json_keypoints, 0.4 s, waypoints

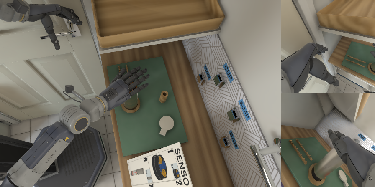R 475 16 104, 44 15 -88, 82 33 47, 29, tips 56 104 74, 27 143 97, 4 153 102, -18 145 97, -40 123 85. L 349 225 243, 28 -34 -90, -77 -63 0, 96, tips 15 12 123, 21 -106 124, 4 -106 125, -13 -107 122, -28 -104 102. Base. Camera 410 -261 786, 15 34 -93, 93 -36 2
{"right": {"points": [422.1, -2.0, 210.1, 454.9, 7.9, 92.5, 495.4, 24.3, 115.5], "thumb": [55.7, 103.8, 74.4], "index": [26.8, 143.4, 96.8], "middle": [4.4, 153.1, 102.1], "ring": [-18.0, 145.1, 97.2], "little": [-40.0, 122.9, 84.9]}, "left": {"points": [316.2, 266.5, 350.3, 304.5, 188.6, 242.8, 394.2, 262.1, 242.4], "thumb": [15.0, 12.0, 123.1], "index": [21.1, -105.6, 124.2], "middle": [4.0, -106.2, 125.3], "ring": [-12.6, -106.9, 121.5], "little": [-28.2, -104.4, 102.2]}, "base": [0.0, 0.0, 0.000]}

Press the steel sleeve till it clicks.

{"right": {"points": [423.8, -3.2, 203.6, 449.9, 6.8, 84.3, 492.0, 22.8, 105.2], "thumb": [55.3, 104.1, 74.7], "middle": [4.6, 152.7, 102.5], "ring": [-17.5, 143.1, 98.8], "little": [-39.0, 119.8, 88.7]}, "left": {"points": [319.5, 267.0, 349.9, 307.6, 189.0, 242.5, 397.2, 262.6, 241.7]}, "base": [0.1, 0.3, 0.000]}
